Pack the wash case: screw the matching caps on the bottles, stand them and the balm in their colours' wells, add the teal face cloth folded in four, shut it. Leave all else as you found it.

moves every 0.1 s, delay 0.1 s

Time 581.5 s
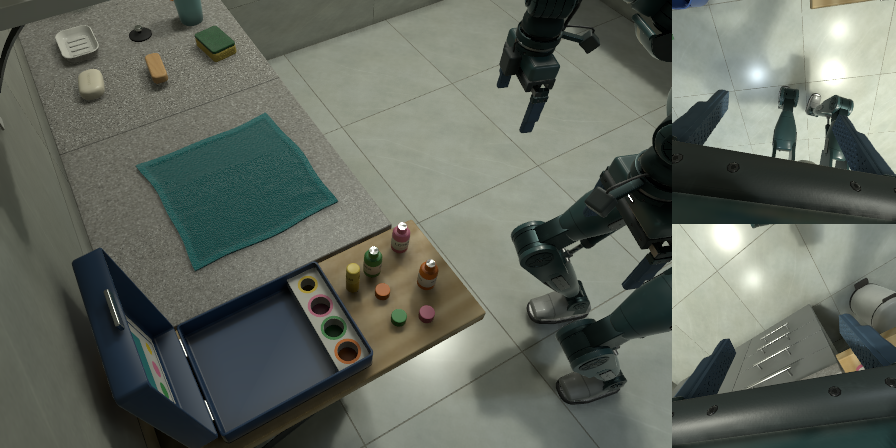C554 R578667435500600500516500401110e591622509 L590656352500600500484500599110e645613301

hold
B501499501
B505496502
B510491503
B515487505
B520483508
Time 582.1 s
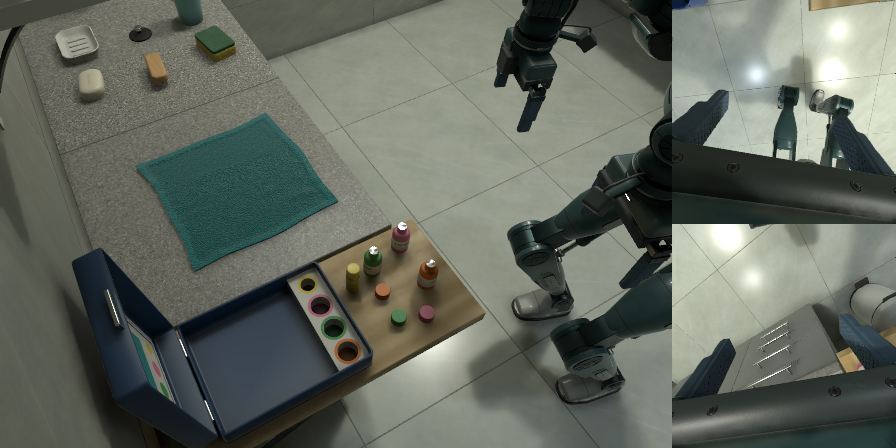C554 R575667436500600500516500401110e586622511 L587656353500600500483500599110e642613303

B525479510
B530476511
B533473512
B537470513
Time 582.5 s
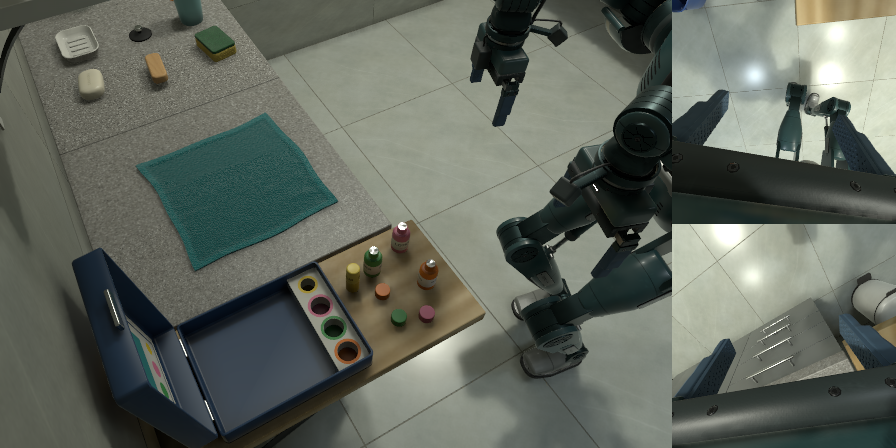C554 R562667441500600500519500402110e570622515 L577656358500600500480500598110e632613310

B539467514
B542465516
B544464516
B546462517
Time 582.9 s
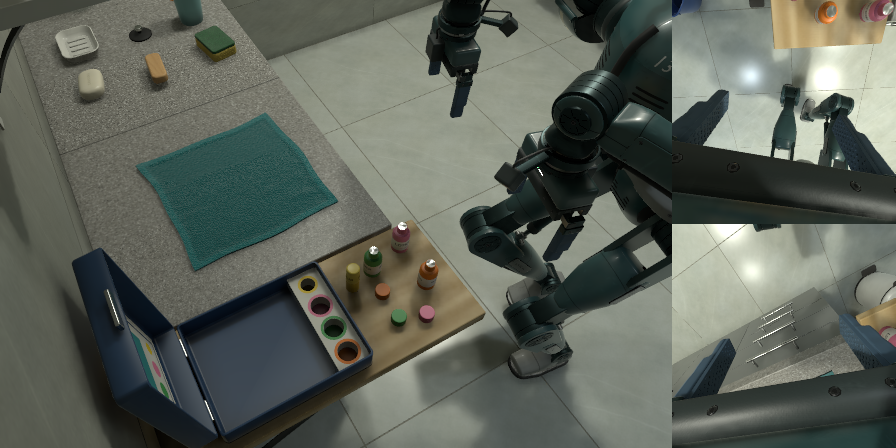C554 R542667447500600500524500403110e546622522 L561656364500600500476500597110e618613319

B546462517
B546462517
B546462517
B545462517
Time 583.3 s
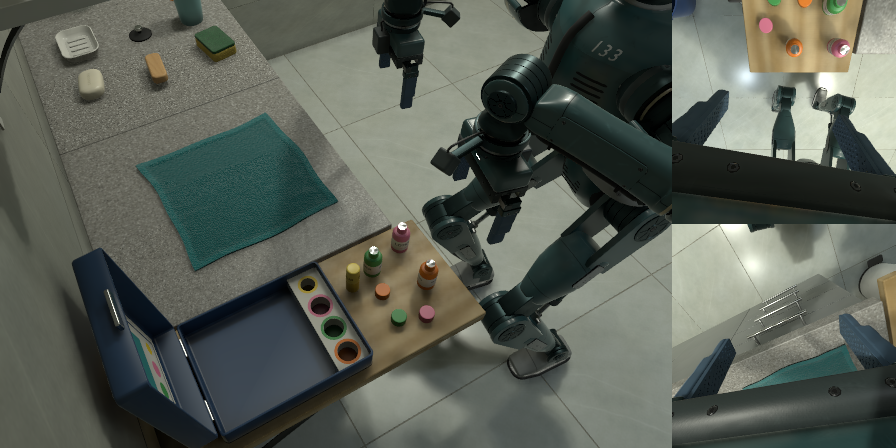C554 R519667452500600500528500404110e520622528 L542656371500600500471500596110e601613329

B544464516
B542466515
B539468515
B535470514
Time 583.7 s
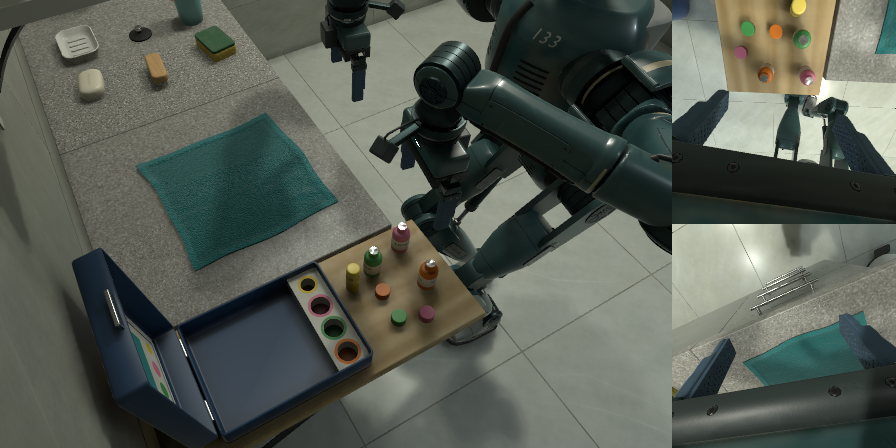C554 R497667457500600500533500406110e495622532 L523656377500600500467500594110e585613337

B532473512
B528476510
B524480509
B519484507
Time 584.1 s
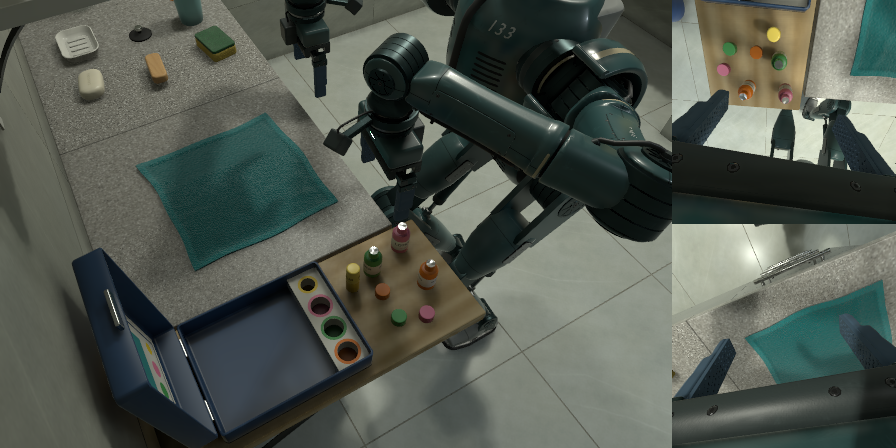C554 R481667459500600500536500407110e477622534 L510656380500600500464500593110e574613343

B515488505
B510492504
hold
hold
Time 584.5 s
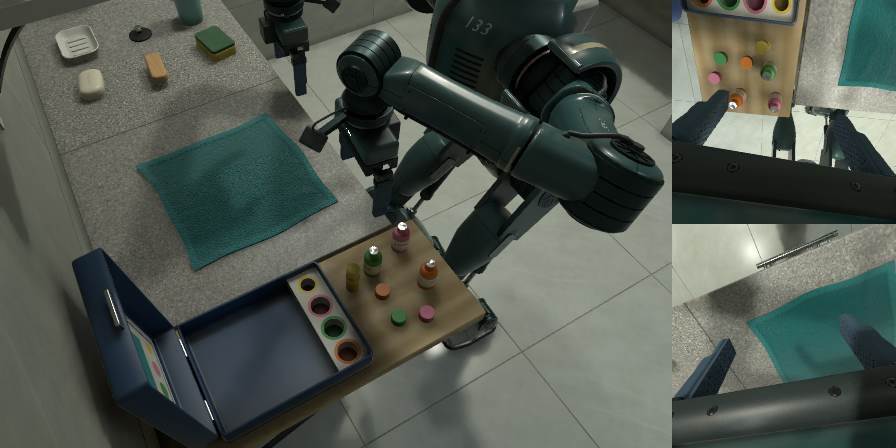C554 R474667460500600500538500407110e471622534 L505656381500600500462500593110e570613344

hold
hold
hold
R502502495499502498460 L500501499500499500460
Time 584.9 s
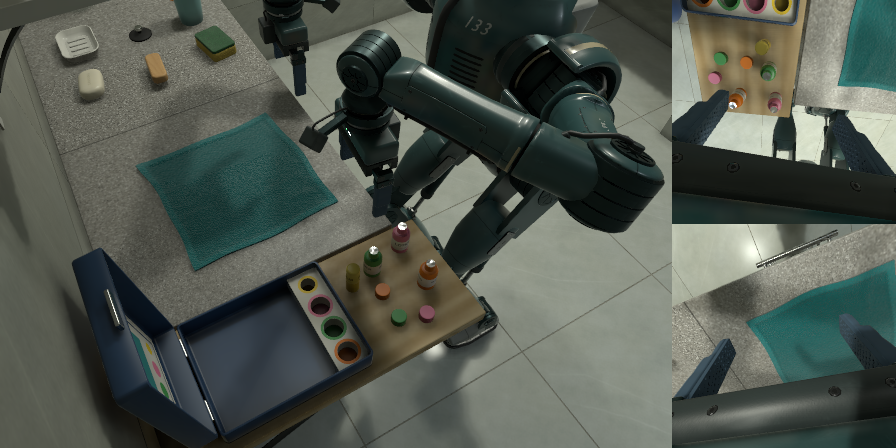C554 R475667460500600500538500407110e471622534 L505656381500600500462500593110e570613344

R506503489498505495460 L500503498500497500460
R510507479496509490460 L499507497500494500460
R514510470494514485460 L499509496500491500460
R518513461493518481460 L499512495500488500460
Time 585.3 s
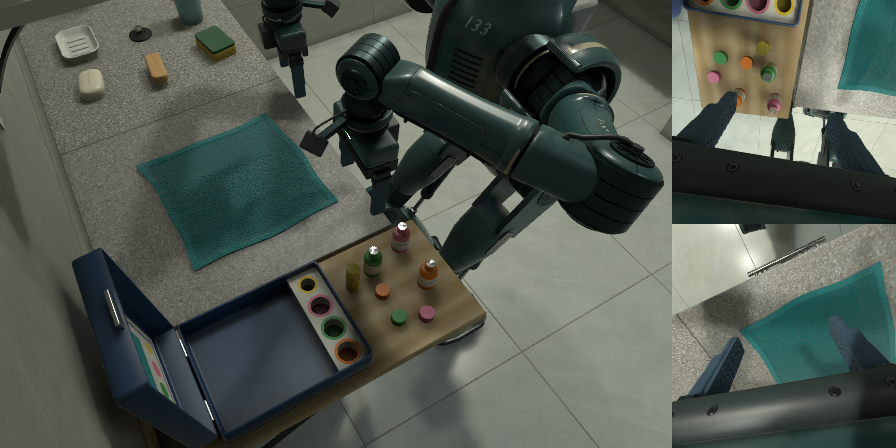C554 R478669454511599496528493404081e470625530 L505658380500600500456500590085e571614344

R521514454491520478500 L498515494500485500460
R522515451490522476500e495522482 L497519492500482500466
R521514450490523476500e496524484 L497522490500479500500
R521513450490522476500 L498524490500477500500
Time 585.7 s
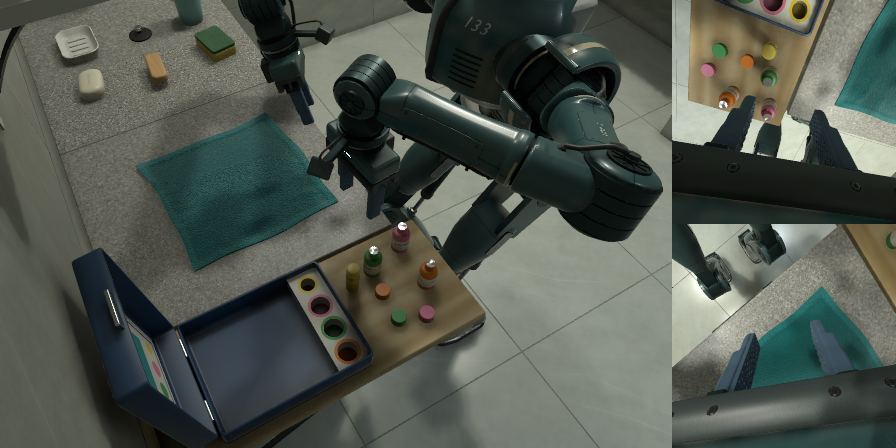C554 R487675434538590477493478403046e467635521 L504665377500600500437500577049e571617342

R521513449490522476500 L498525489500476500500
R519513449490523476500 L497526489500475500500e502506497
R519513449490523476500 L497525489500475500500e501505498
R518514450490523476500 L497524490500476500500e500506498
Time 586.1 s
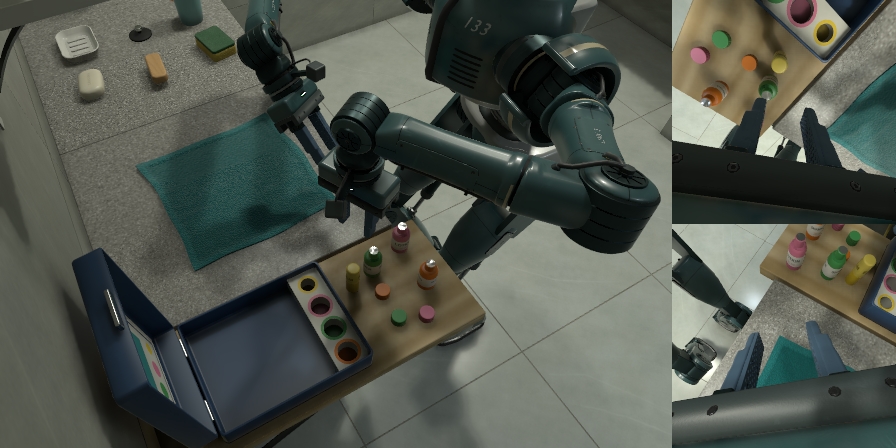C554 R495680413554568451454475415046e467648515 L503676373500600500414500550038e572619341

R517518452490523476500 L497523490500478500500e500507498
R515524458490522477500 L497520491500481500500
R513530464491520479500 L498517493500483500500
R510531472492518482500 L499513494500487500500
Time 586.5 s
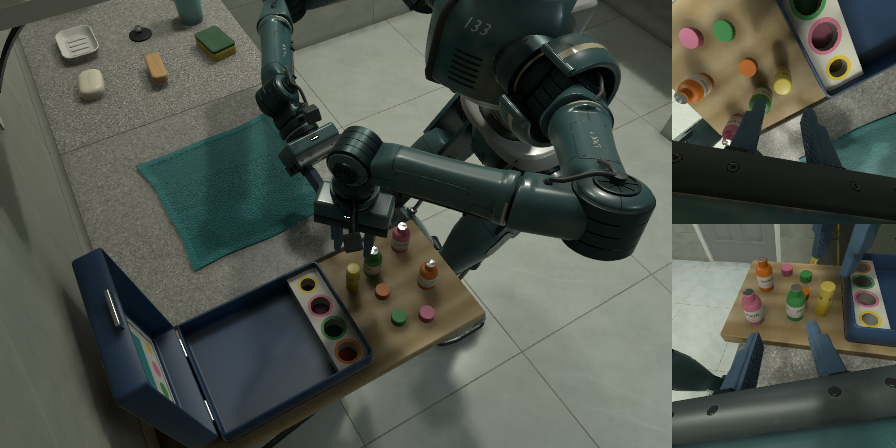C554 R503689394554541426423487437046e471667509 L502685369500600500402500521038e572622340

R507529480494515486500 L499510495500490500500
R505522488495510490500 L499507497500493500500
R503514493497506494500 L499505498499496500500
R501506496
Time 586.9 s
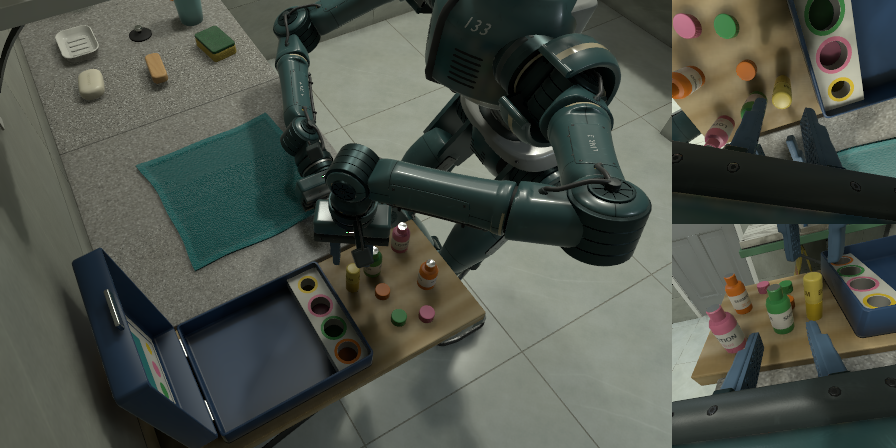C554 R505699386545525414412499453046e477680508 L502689367500600500400500508038e572624340

hold
R500500500500500500500
hold
L500500500
L501504500501499501500
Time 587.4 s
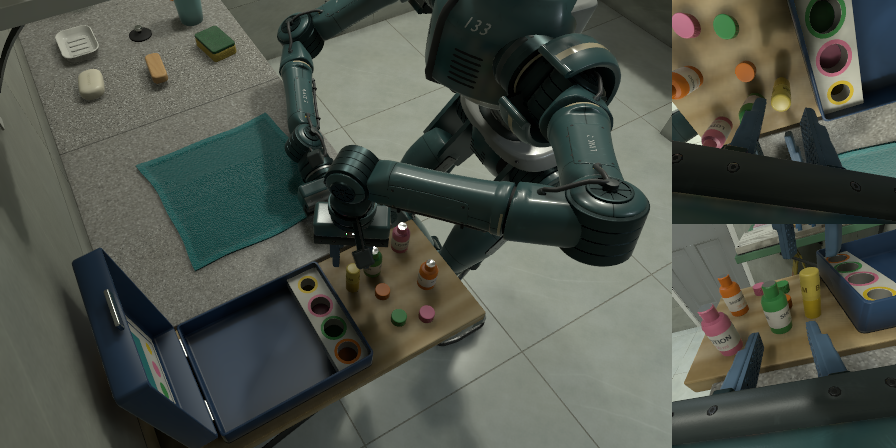C554 R505700386544524414411500455046e477680508 L502689367500600500400500507038e571624340

L502508499
L503514499
L503518499
L502517499
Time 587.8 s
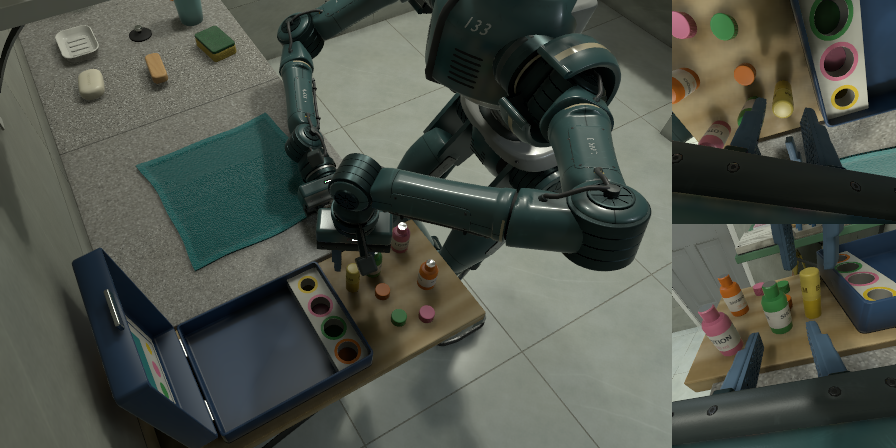C554 R505700386544524414411500455046e477680508 L503695366500600501400500506038e572626339

L500512500
L500506500
hold
L500500500
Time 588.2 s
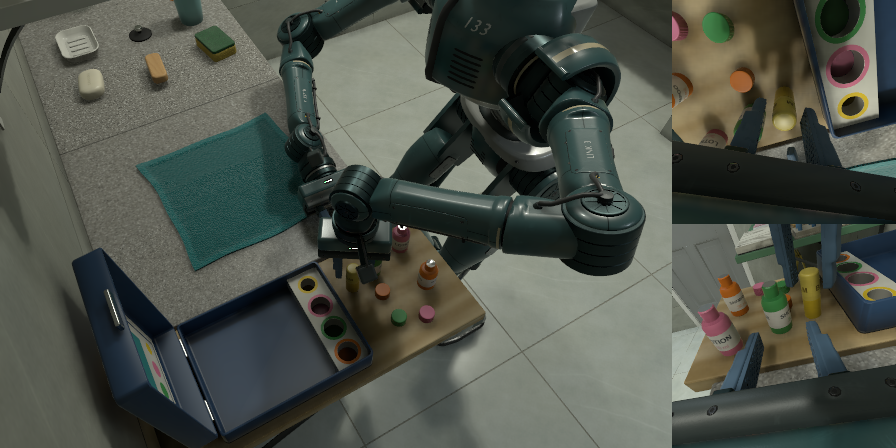C554 R505700386544524414411500455046e477680508 L503698366500600501400500506038e572627339

L500500500500500500462
hold
hold
hold
hold
